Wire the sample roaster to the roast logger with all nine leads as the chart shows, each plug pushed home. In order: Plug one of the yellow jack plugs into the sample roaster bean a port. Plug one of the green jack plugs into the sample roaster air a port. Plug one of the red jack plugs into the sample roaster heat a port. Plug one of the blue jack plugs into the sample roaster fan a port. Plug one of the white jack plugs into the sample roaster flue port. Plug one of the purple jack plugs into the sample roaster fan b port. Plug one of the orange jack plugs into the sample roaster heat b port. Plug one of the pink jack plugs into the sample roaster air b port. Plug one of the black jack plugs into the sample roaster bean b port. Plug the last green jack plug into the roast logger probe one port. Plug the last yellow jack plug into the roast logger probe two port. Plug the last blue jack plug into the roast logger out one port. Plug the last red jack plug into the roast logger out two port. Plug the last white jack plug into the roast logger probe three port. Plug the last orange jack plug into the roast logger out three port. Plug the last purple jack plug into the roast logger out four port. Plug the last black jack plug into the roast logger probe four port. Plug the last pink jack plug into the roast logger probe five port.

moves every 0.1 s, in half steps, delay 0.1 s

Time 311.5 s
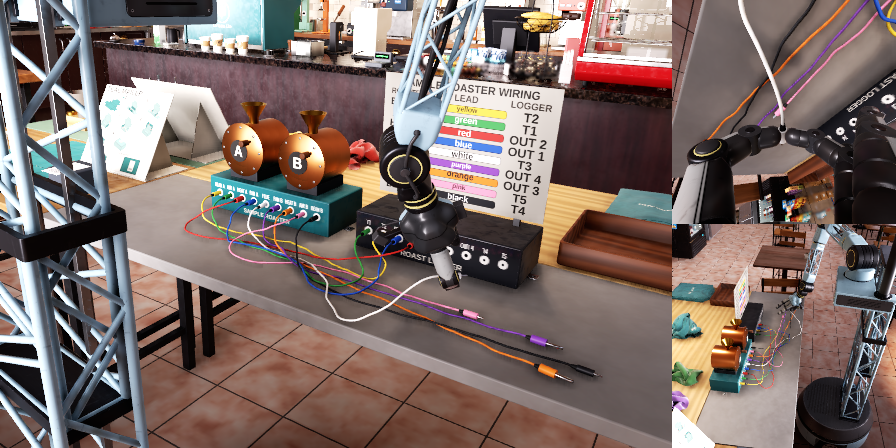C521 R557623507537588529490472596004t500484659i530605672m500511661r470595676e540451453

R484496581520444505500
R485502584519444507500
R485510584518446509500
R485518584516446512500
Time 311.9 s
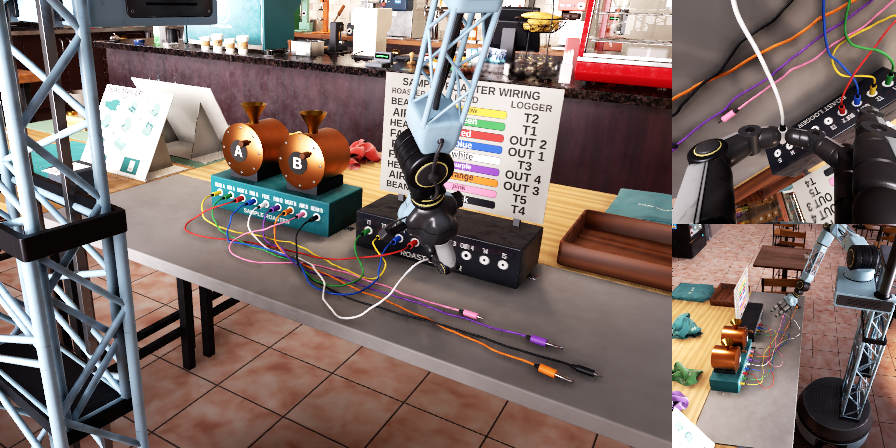C521 R553622524518584551457460581004t500484659i530605672m500511661r470595676e538457441

R486528590513446513500e473630435
R490536599513446513500e484636481
R497542603513452513500
R509548594510466511500
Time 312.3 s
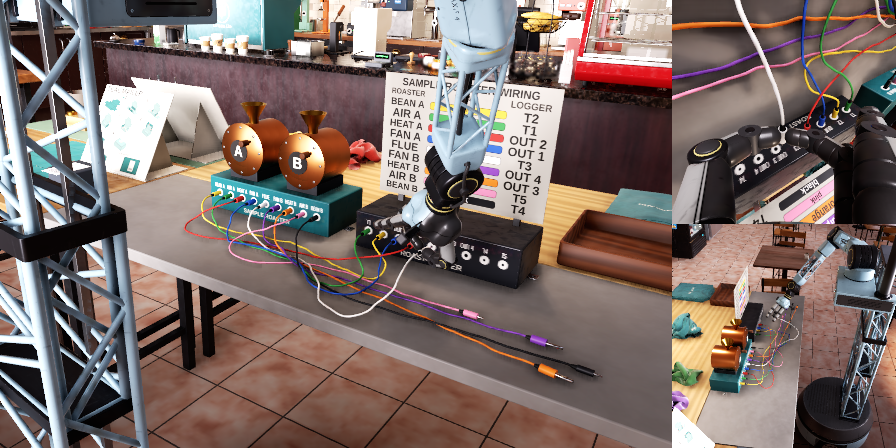C521 R550628543490580560435450557004t500484659i530605672m500511661r470595676e534479432

R517546569506480506500
R518532544
R513516524
hold
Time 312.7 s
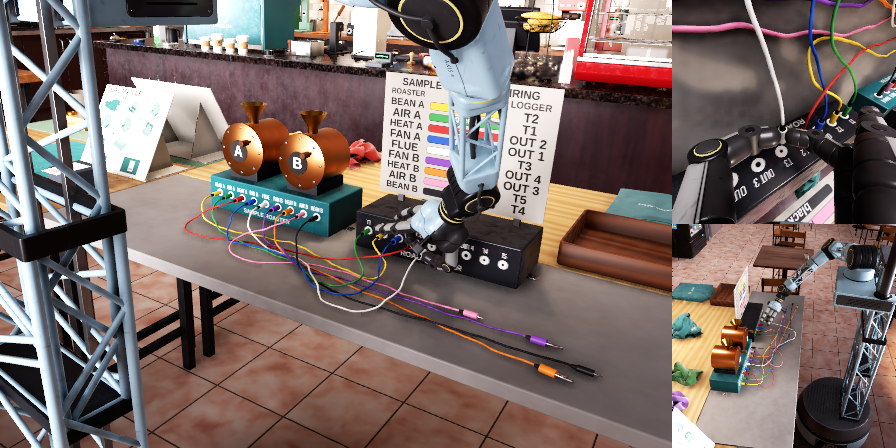C521 R552635556479577561430445546004t500484659i530605672m500511661r470594676e534498441

R502500501500500500500
hold
R500500500
hold
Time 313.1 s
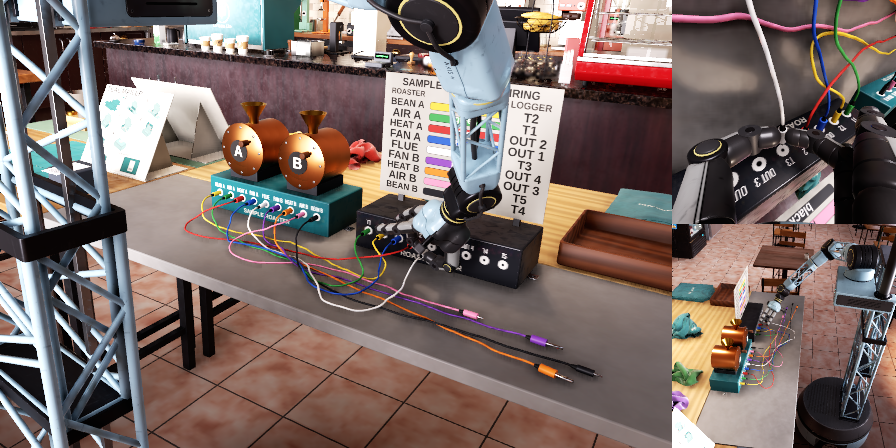C521 R553636557479577561430445546004t500484659i530605672m500511661r470595676e534499442

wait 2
R500498504498502499500
R502496508t500516490i500503498m500477485
R506496513497502501500
R509498512499502502500
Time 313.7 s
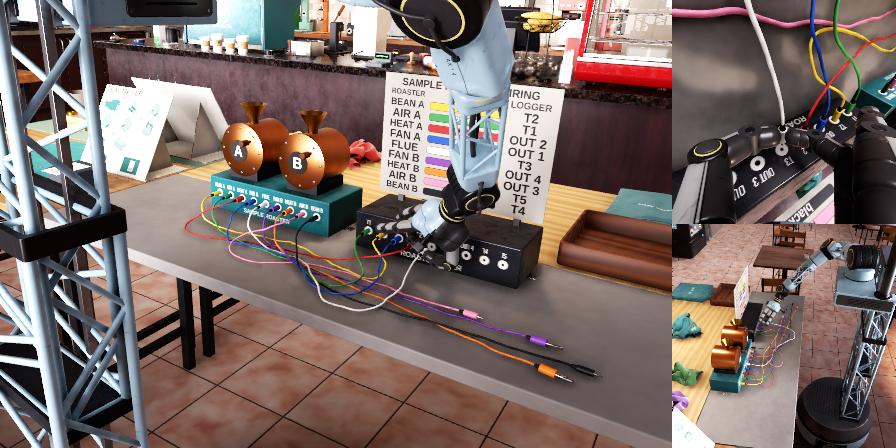C521 R553635558480577560431446547004t500484659i530604673m500511661r470595676e535498443

R509498512
R507500511500502500500
R507500511
R506500510
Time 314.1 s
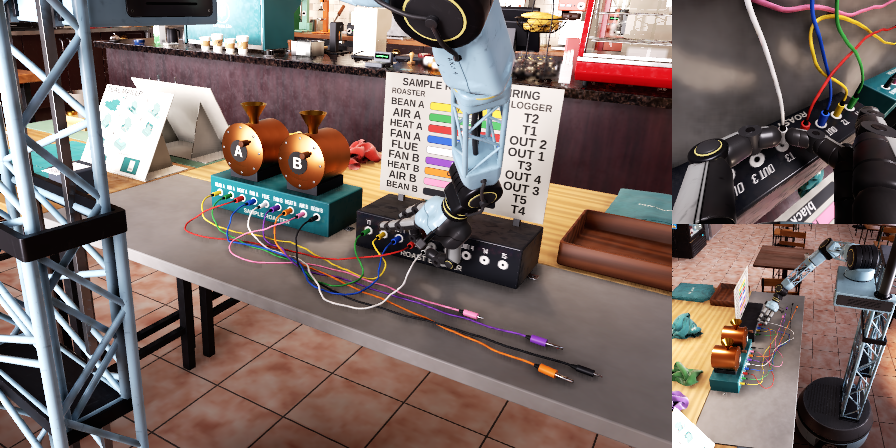C521 R555635560480578560432445548004t500484659i530604673m500511661r470595676e536498445

R503500507
hold
hold
R501500503t500517488m500474482
R502500504t500518487m500473481
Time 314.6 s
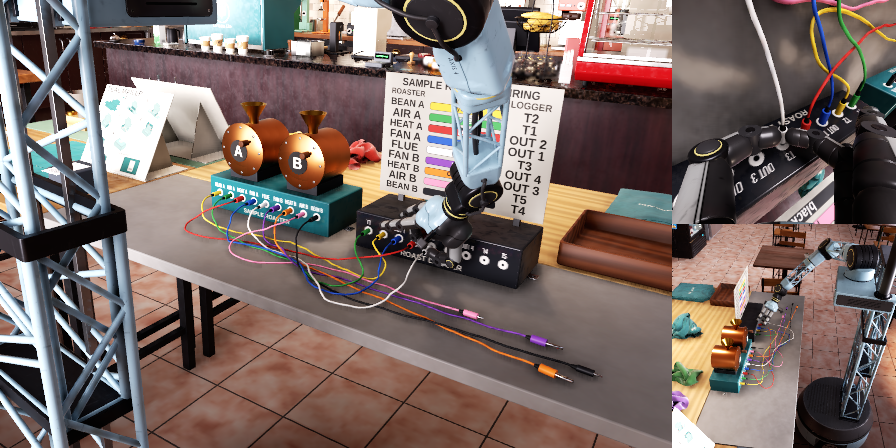C521 R555635561480578560432445548004t500484659i530604673m500511661r470595676e536498447

R505498508m500472480
R507498511
R510500515
R508500514t500519486
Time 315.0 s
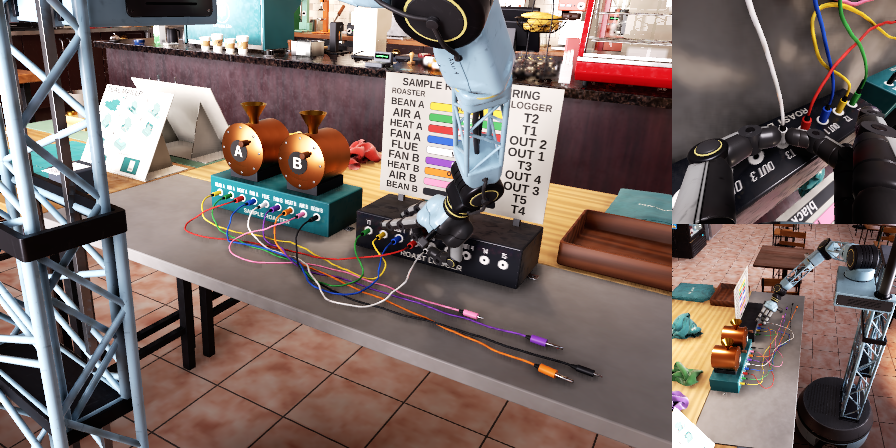C521 R556635562480578560432445548004t500484659i530605673m500511661r470595676e536498448

R511498516
R512498519
hold
hold
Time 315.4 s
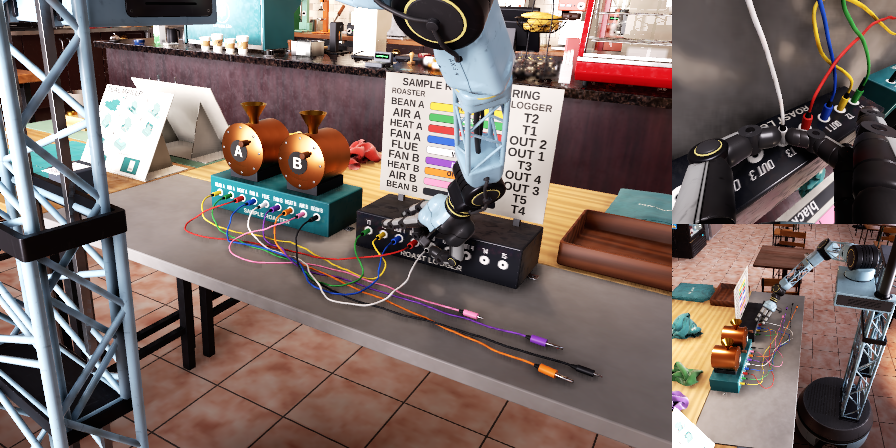C521 R557635564480578560432445548004t500484659i530605673m500511661r470595676e536498449

hold
hold
hold
R501500505t500510494i500502499m500485492
R499500502t500500499i500501500m500499500
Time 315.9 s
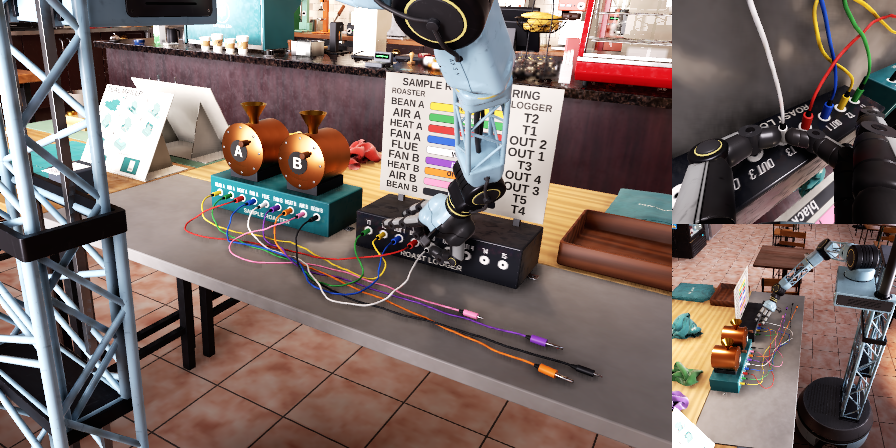C521 R557635564480578560432445548004t500484659i530605672m500511661r470595676e536498450

R498500499t500499500m500501500
Rt500499500
R498500499t500499500m500502500
R498498499t500498500i500502499m500502500r500502499
R501490491t500495500i500503498m500506500r500504498
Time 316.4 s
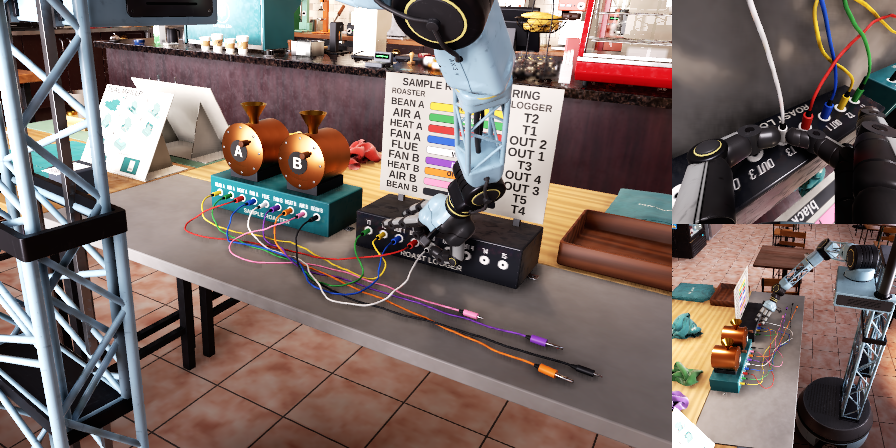C521 R557635564480578560431445548005t500484659i530604673m500512661r470595676e536498449

R502480480t500494500i500509494m500507500r500515492
R502466462t500496499i500509494m500505499r500520488
R501460444500502500500i500509494r500519488
R511466423498514496500t500500499i500506495r500516489
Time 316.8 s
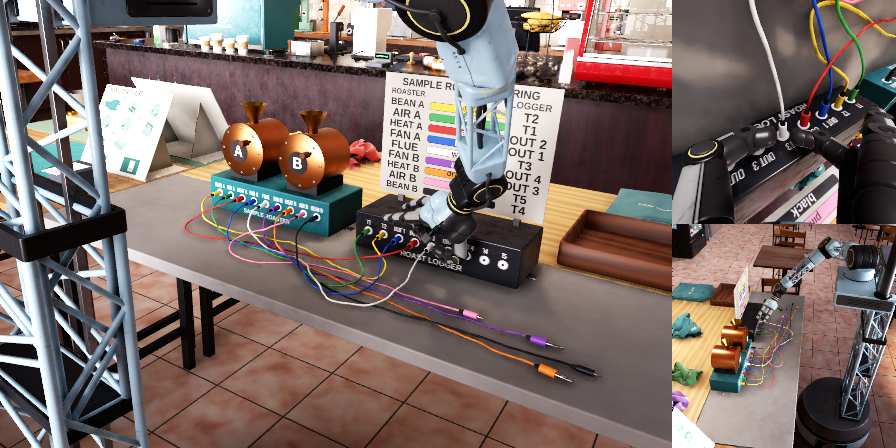C521 R558632560481578560431446548017t500479659i530611668m500518661r470607670e536495445

R523480407494528494500i500506495
R531490397493540491500i500509492r500506495
R531494397492548490500i500508493
R531494402488552488500
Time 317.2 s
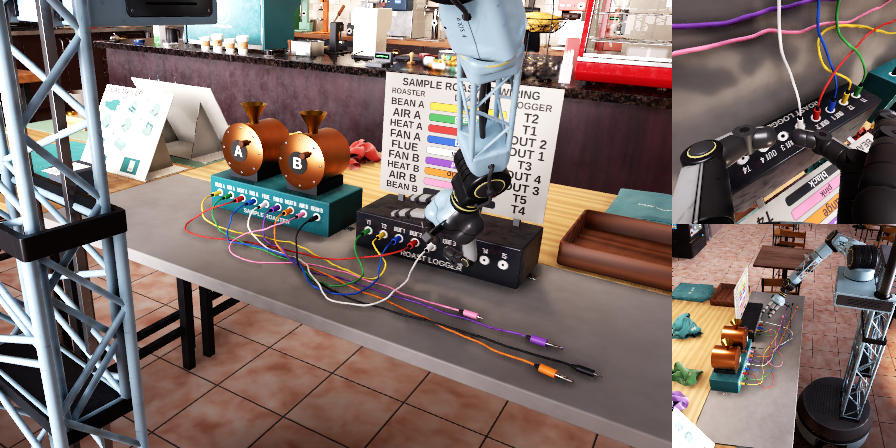C521 R562627543494580560439450561017t500478658i530619662m500519660r470623658e534483433

R528496410486552489500r500503497
R528498419485554491500r500504496
R527500420485554494500e523428567
R528500421484554492500e521438571
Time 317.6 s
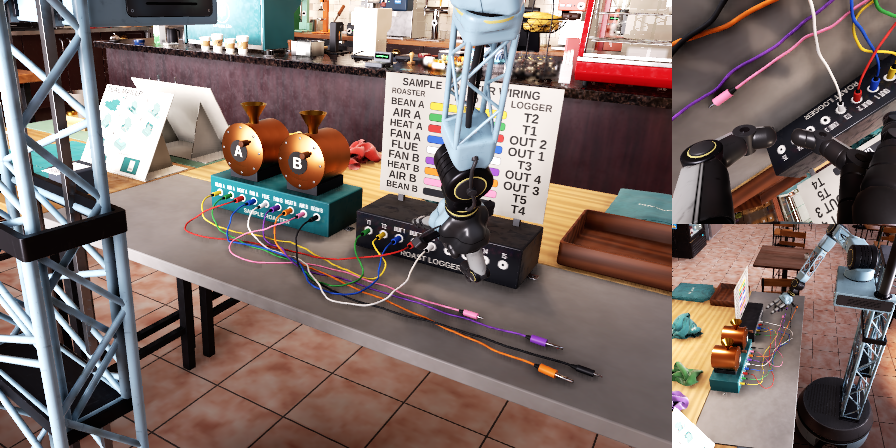C521 R568626524520584550463459583017t500479658i530624657m500519660r470622660e536466435

R527502423482554494500r500503497
R526504425481554496500
R529502424480554498500
R527506423481554500500e515470593
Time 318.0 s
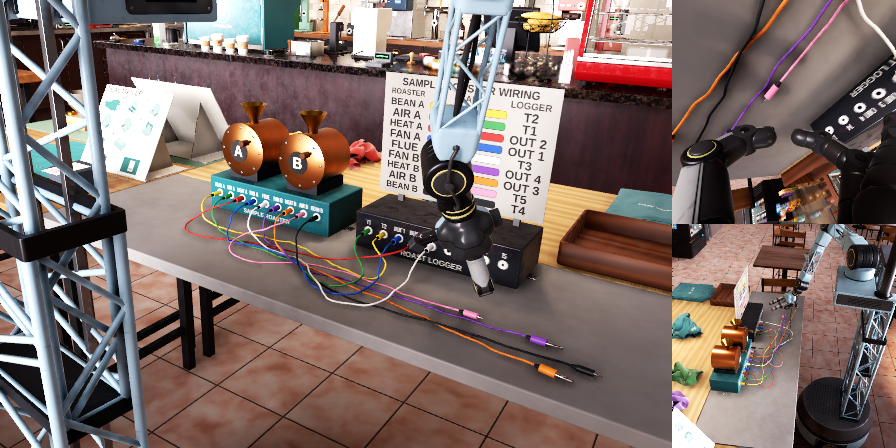C521 R574626507538587530495469595017t500479658i530624657m500519660r470621660e540457447

R529508420480554502500r500503497e511478586
R532510415482554503500
R537508410481554505500
R535514409483548506500r500503497
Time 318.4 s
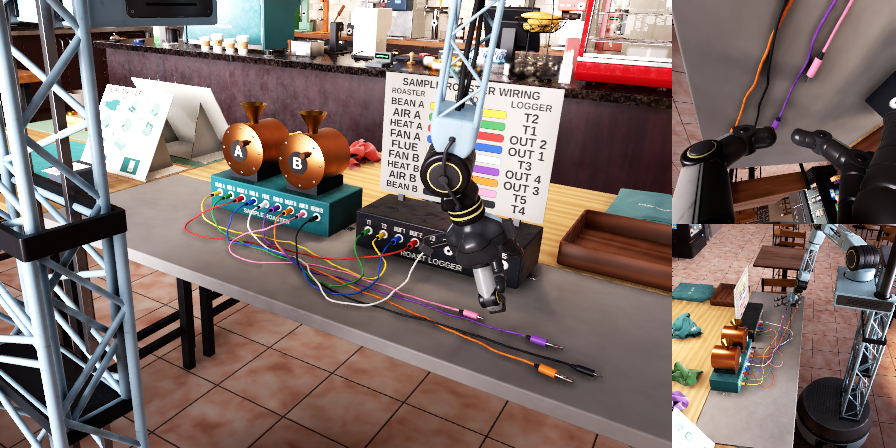C521 R580628490544590505531480593017t500479658i530624657m500519660r470620661e542452461

R536512417485542505500e505506573
R528512430490532506500r500503497
R521508450493520503500r500503497
R509506477496510502500r500506494
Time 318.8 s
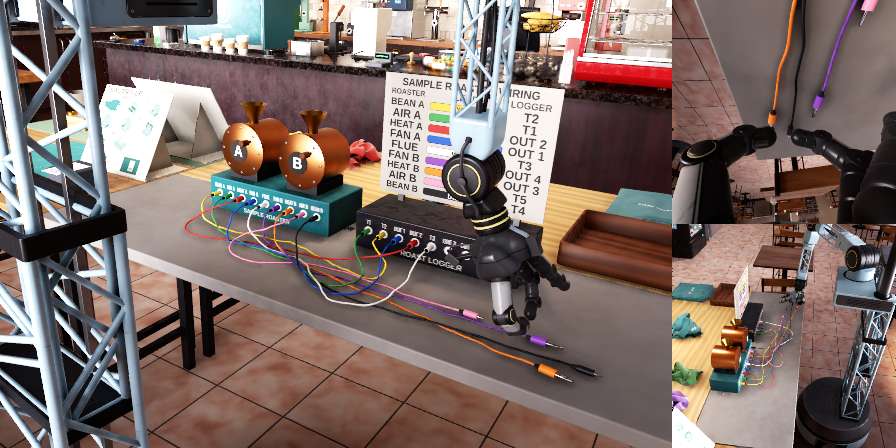C521 R587630471539591484558489581017t500479658i530624657m500519660r470618662e543452473

hold
hold
R502500501
hold
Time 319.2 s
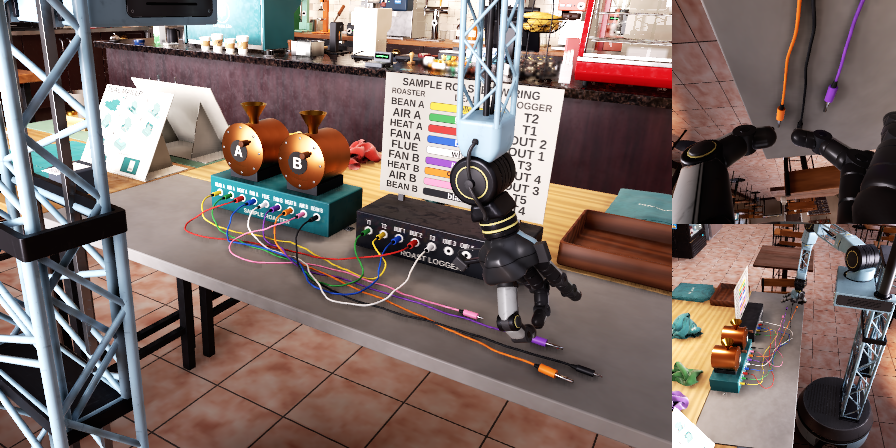C521 R588630468537591481561491579017t500479658i530624657m500519660r470619662e543453476

hold
hold
R508522495500504500500
R518544490500508500500
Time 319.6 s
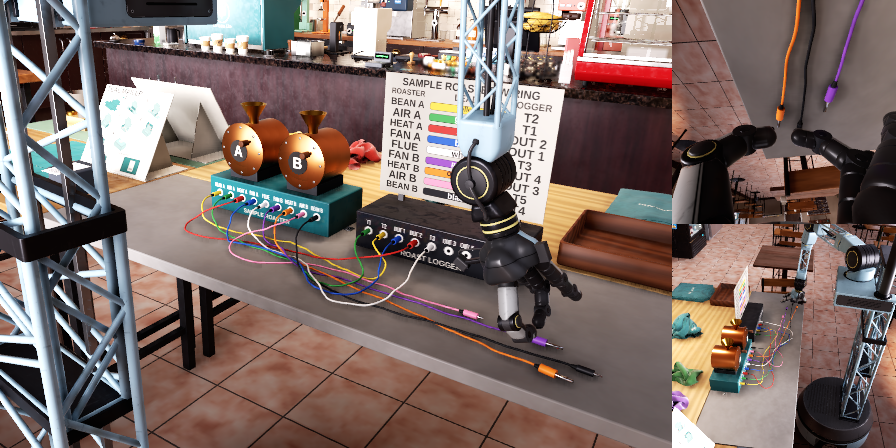C521 R588631468537591481561491579017t500479658i530624657m500519660r470619662e543453476

R523566486500512500500
R523566486500512500500e503572518
R514554488
R509536493500502500500r500503497
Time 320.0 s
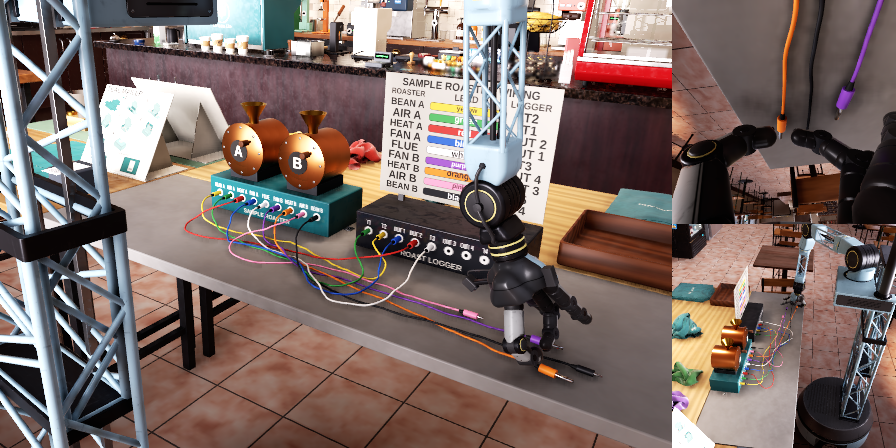C521 R592642466536591478567492574017t500479658i530624657m500519660r470619662e544465480

hold
R501506498r500503497
Rr500503497
Rt500502500m500499500r500508493
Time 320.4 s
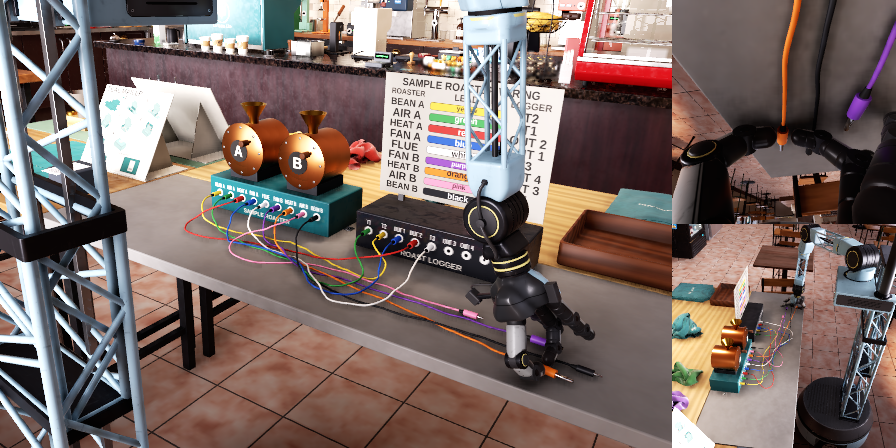C521 R593646465535591478567492574017t500479658i530624657m500519660r470617664e544470481

Rt500505500m500495500
hold
Rt500504500m500495500
Rt500503500m500495500
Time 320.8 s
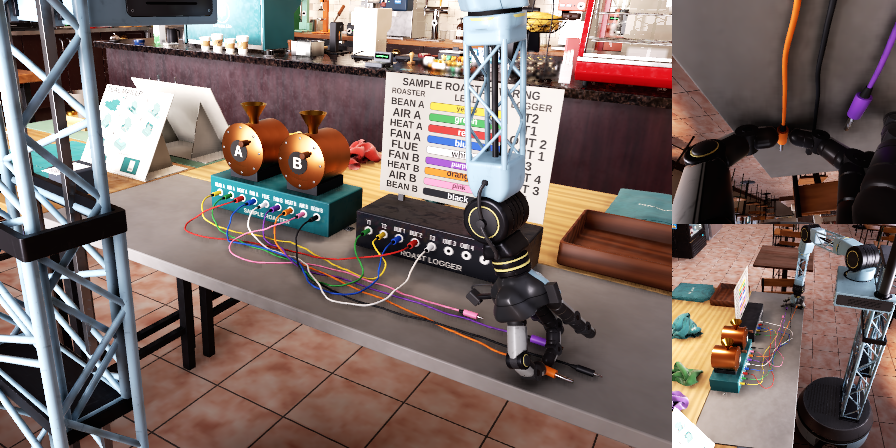C521 R593646465535591478567492574011t500482658i530624657m500516660r470621660e544470481

Rt500500501m500495500
Rt500502498i500498502m500495497r500501499
Rt500506496i500493506m500489493r500498502
Rt500510494m500485490r500494505
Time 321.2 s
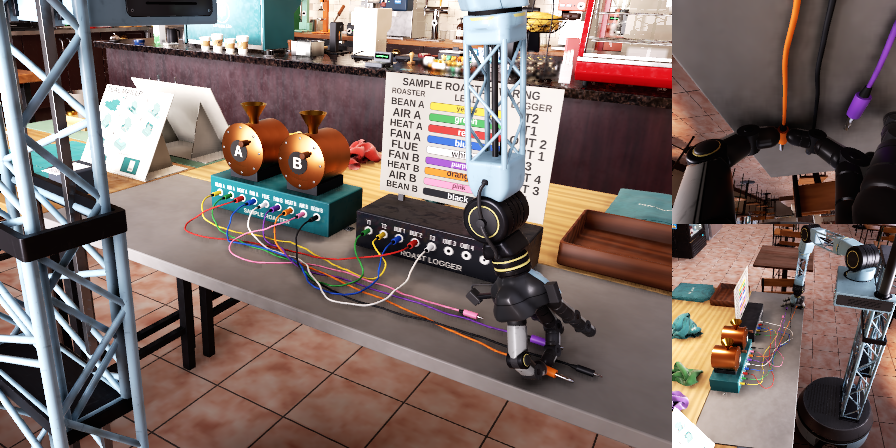C521 R593646465535591478567492574007t500483658i530624657m500513661r470622660e544470481

Ri500492506r500492506
Rt500508495i500492506m500488493r500491507
Rt500505497i500492506m500492496r500494505
Rt500506497i500492505m500491496
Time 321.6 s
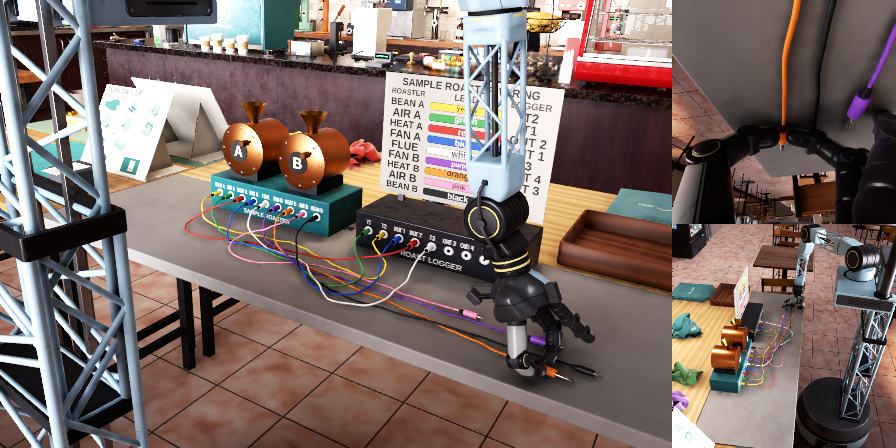C521 R593646465535591478567492574007t500483658i530616664m500513660r470611668e544470481

Rt500507496i500492505m500490494r500499501
Rt500508495i500492505m500488493r500497502
Rt500509495i500492505m500486492r500496502
R498494499t500513492i500492505m500480487r500498501
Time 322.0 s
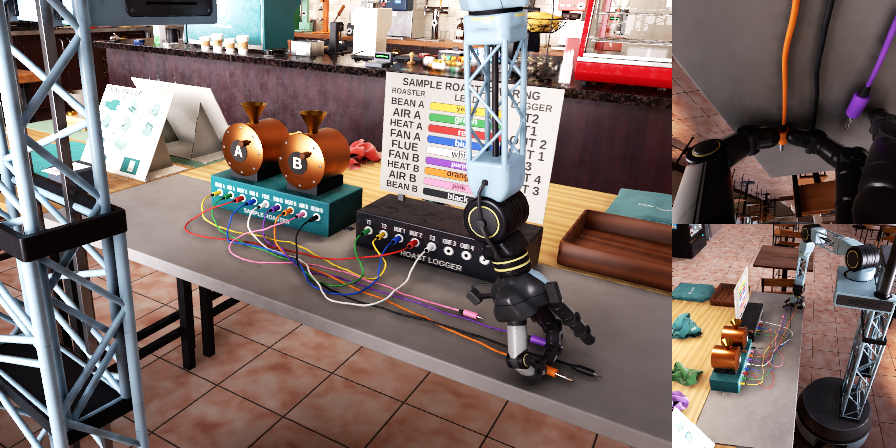C521 R594646465536591479567491574007t500483658i530613666m500513660r470609670e544470479

R498480499t500515491i500492505m500478485r500499501
R500458500i500492505m500477485r500496502
R501436503i500492505r500497501e498436511
R489430519500492500500t500512493i500492504m500481489r500499500e497426486
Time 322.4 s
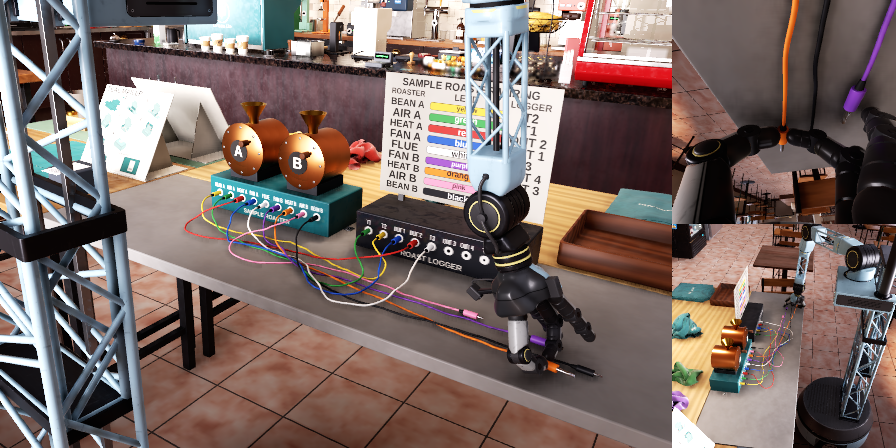C521 R593642465536591478567491574007t500483658i530605671m500513660r470605672e544466480

R470442547504478498500i500492504r500498501
R455458576508464495500t500514491m500479486r500495502
R450462587513452494500t500515490i500496502m500477484r500495502
R452464588516446493500m500477485r500496502e489478398
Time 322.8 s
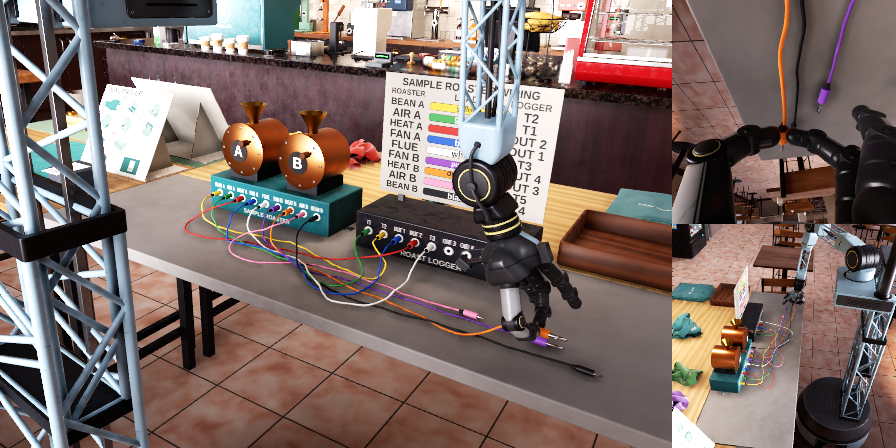C521 R589631473539591485557489582007t500483658i530597675m500513661r470601674e543453473

R454470582516444493500r500496502e486488394
R458476578516444496500
R460480574518444497500
R462484571519444500500
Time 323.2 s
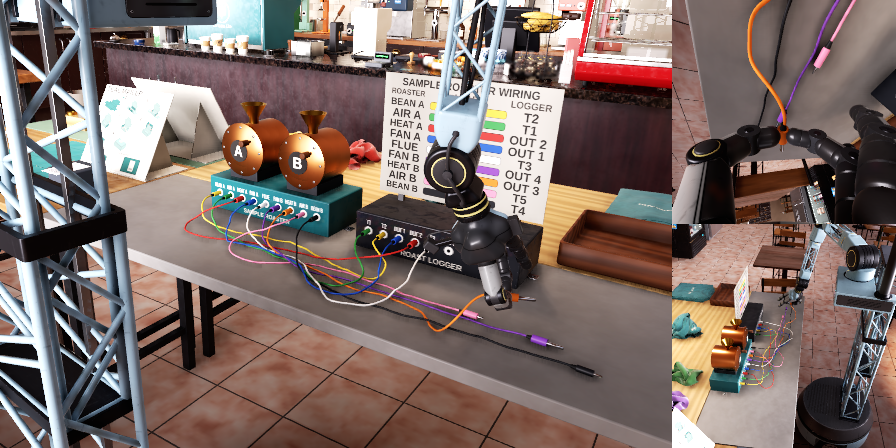C521 R580624490544589509523479595007t500483658i530594676m500513660r470595676e541450457

R460488567519444500500
R463492569518444501500
R462496571519444504500
R462502571518444506500
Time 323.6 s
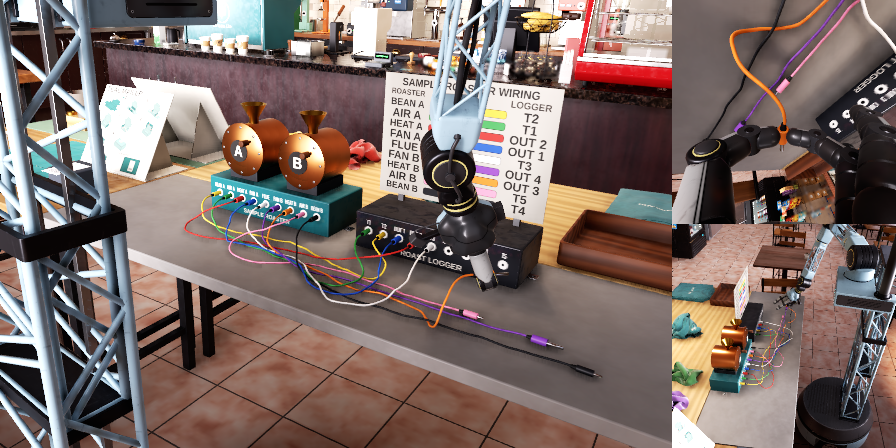C521 R572621505535587534487468594007t500483658i530594677m500513660r470594677e538453441

R463508569516444508500
R463514573516442508500
R464520576515444509500
R462528582514444511500e474628461
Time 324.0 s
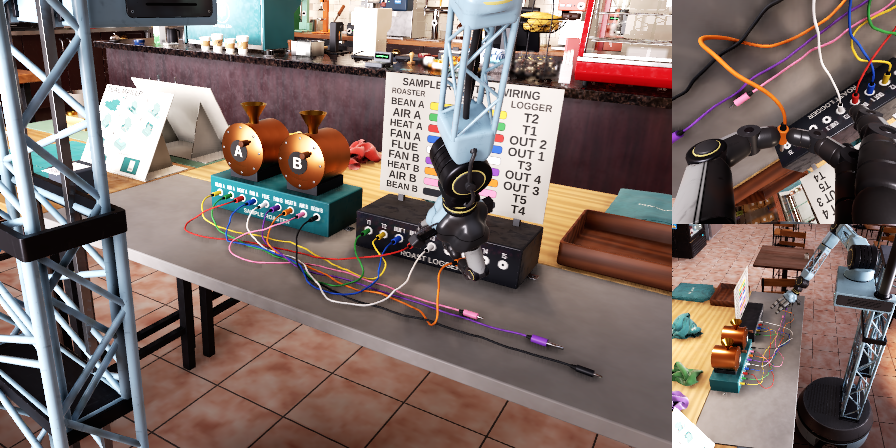C521 R564622520514584553454458578007t500483658i530594677m500513661r470594677e533465427

R463534592513444513500e486632501
R474544594512452512500e495624532
R494550585508466510500
R509546563504480505500
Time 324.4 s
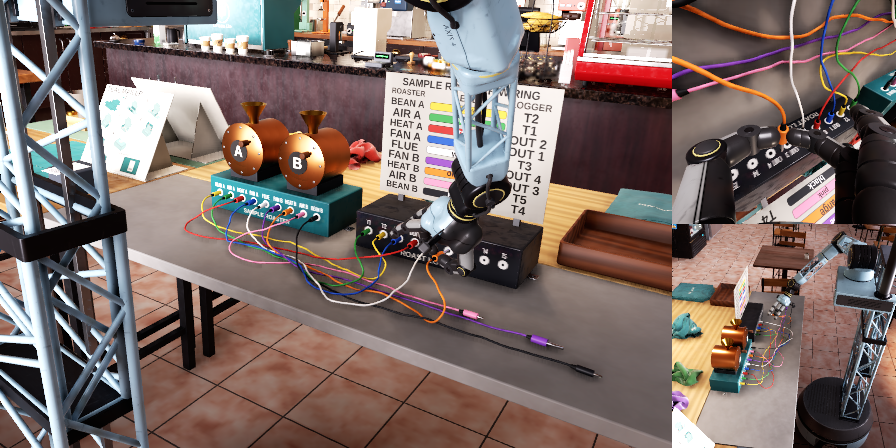C521 R557629538487579560433448553006t500483658i530594677m500513660r470594677e530489426

R514530543
R512512523500498500500
R507504509t500514491m500479486
Rt500511493i500498500m500483490r500498500
